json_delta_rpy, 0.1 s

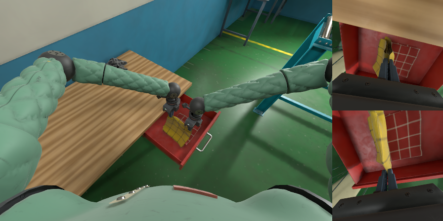R 539 -149 825, -6 6 -100, 77 -64 -8, 4. L 636 -34 824, -10 1 -100, 76 -64 -8, 3. Base. Head 0 54. Camera 138 -2 1584, 57 0 -82, 0 -100 0

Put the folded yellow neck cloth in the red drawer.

{"right": {"position": {"x": 5.5, "y": -4.8, "z": -6.3}, "rotation": {"roll": 0.5, "pitch": 0.6, "yaw": 0.0}, "grip": 0.06}, "left": {"position": {"x": 6.1, "y": -5.2, "z": -5.7}, "rotation": {"roll": 0.3, "pitch": 0.6, "yaw": -0.2}, "grip": 0.00}}
